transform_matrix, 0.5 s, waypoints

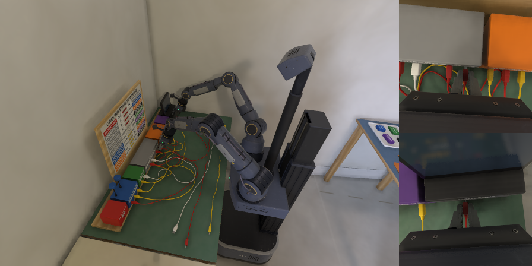R 629 -399 49, 41 0 -91, -1 -100 -1, 11. L 629 -49 49, 41 0 -91, 0 -100 0, 11. Base. Camera 252 860 988, 11 -76 -65, -98 -18 4
right matrix: 0.911 -0.008 0.413 0.629 -0.010 -1.000 0.004 -0.399 0.413 -0.008 -0.911 0.049; gripper: 0.011
left matrix: 0.912 -0.005 0.411 0.629 -0.004 -1.000 -0.004 -0.049 0.411 0.002 -0.912 0.049; gripper: 0.011
base: 0.000 0.000 0.000

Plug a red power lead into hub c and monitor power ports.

right matrix: 0.905 -0.011 0.425 0.641 -0.011 -1.000 -0.003 -0.399 0.425 -0.002 -0.905 0.049; gripper: 0.000
left matrix: 0.906 0.001 0.423 0.641 0.002 -1.000 -0.001 -0.049 0.423 0.002 -0.906 0.049; gripper: 0.000
base: 0.001 0.000 0.001
